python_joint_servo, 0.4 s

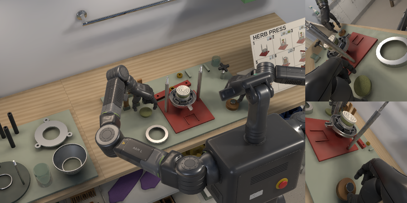R joints 86 70 -76 131 68 -63 35, 431 -203 64, 0 1 -100, 87 50 0, 22, tips 15 21 124, 15 72 125, 6 43 74, -10 40 66, -21 39 59. L joints 86 35 -70 68 112 -90 -77, 551 166 50, 0 0 -100, 33 94 0, 45, tips 15 -6 124, 15 -88 126, 6 -44 74, -10 -40 66, -21 -39 60. Torso joints 190. Base. Camera -571 635 1434, 61 -28 -74, -42 -91 -1
right.servo_j([1.505, 1.216, -1.335, 2.293, 1.182, -1.095, 0.618])
right.gripper.move(0.022)
right.move_thumb(0.015, 0.021, 0.124)
right.move_index(0.015, 0.072, 0.125)
right.move_middle(0.006, 0.043, 0.074)
right.move_ring(-0.010, 0.040, 0.066)
right.move_little(-0.021, 0.039, 0.059)
left.servo_j([1.508, 0.606, -1.221, 1.178, 1.956, -1.568, -1.337])
left.gripper.move(0.045)
left.move_thumb(0.015, -0.006, 0.124)
left.move_index(0.015, -0.088, 0.126)
left.move_middle(0.006, -0.044, 0.074)
left.move_ring(-0.010, -0.040, 0.066)
left.move_little(-0.021, -0.039, 0.060)
torso.move(0.190)
base.move(0.000, 0.000, 0.000)

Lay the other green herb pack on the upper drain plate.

right.move_little(-0.021, 0.040, 0.059)
left.servo_j([1.471, 0.596, -1.224, 1.171, 1.933, -1.540, -1.369])
left.gripper.move(0.036)
left.move_thumb(0.015, -0.012, 0.124)
left.move_index(0.015, -0.081, 0.126)
left.move_middle(0.006, -0.044, 0.073)
